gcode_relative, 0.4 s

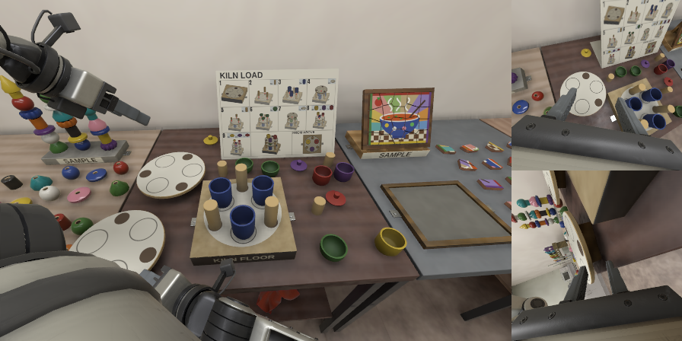R 128 294 40, -7 90 -42, 3 -42 -91, 34. L 302 468 276, 64 3 -77, 5 -100 0, 71. Base. Head 32 43. Camera 111 44 473, 63 39 -68, 53 -85 0

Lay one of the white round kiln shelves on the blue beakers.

T1 G91 G1 X-1.2 Y24.7 Z-0.2
